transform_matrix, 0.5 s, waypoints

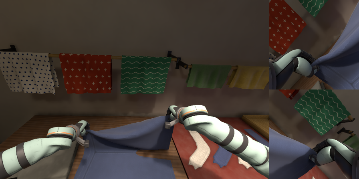R 543 -308 1012, 33 -8 -94, 92 -21 34, 0, tips 15 38 102, 19 49 105, 4 46 104. L 633 96 918, 33 -8 -94, -92 21 -34, 1, tips 16 -36 102, 19 -51 105, 3 -49 105. Base. Head -14 17. Camera 170 -24 1374, 87 -24 -44, -24 -97 4
right matrix: 0.223 0.917 0.331 0.543 0.975 -0.210 -0.076 -0.308 -0.001 0.340 -0.940 1.012; gripper: 0.000; thumb: 0.015 0.038 0.102; index: 0.019 0.049 0.105; middle: 0.004 0.046 0.104
left matrix: -0.226 -0.915 0.333 0.633 -0.974 0.212 -0.078 0.096 0.001 -0.342 -0.940 0.918; gripper: 0.001; thumb: 0.016 -0.036 0.102; index: 0.019 -0.051 0.105; middle: 0.003 -0.049 0.105
base: 0.000 0.000 0.000
head: -0.249 0.299

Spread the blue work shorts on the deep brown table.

right matrix: 0.184 0.923 0.337 0.571 0.983 -0.173 -0.063 -0.293 0.000 0.343 -0.939 1.013; thumb: 0.018 0.066 0.084; index: 0.016 0.026 0.093; middle: 0.004 0.036 0.099
left matrix: -0.184 -0.922 0.341 0.645 -0.983 0.173 -0.063 0.113 0.000 -0.347 -0.938 0.919; gripper: 0.000; thumb: 0.018 -0.062 0.086; index: 0.017 -0.028 0.094; middle: 0.004 -0.038 0.099
base: -0.014 0.007 -0.035
head: -0.248 0.301
